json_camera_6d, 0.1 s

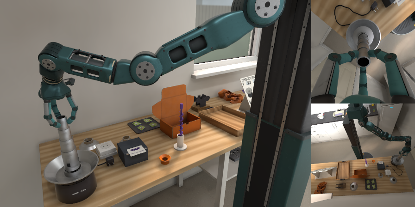R -333 62 704, 4 93 38, 70 24 -67, 26, tips 0 -21 152, 19 11 152, -18 11 152. Base. Camera 1387, -3 -93 -36
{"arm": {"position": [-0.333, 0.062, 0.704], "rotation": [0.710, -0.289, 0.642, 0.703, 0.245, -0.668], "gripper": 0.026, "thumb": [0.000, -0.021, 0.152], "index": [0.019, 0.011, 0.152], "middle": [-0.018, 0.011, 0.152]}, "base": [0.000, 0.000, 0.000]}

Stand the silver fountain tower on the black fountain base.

{"arm": {"position": [-0.332, 0.070, 0.707], "rotation": [0.710, -0.288, 0.642, 0.703, 0.249, -0.666], "gripper": 0.011, "thumb": [0.000, 0.007, 0.136], "index": [-0.015, -0.011, 0.126], "middle": [0.015, -0.009, 0.126]}, "base": [0.000, 0.000, 0.000]}
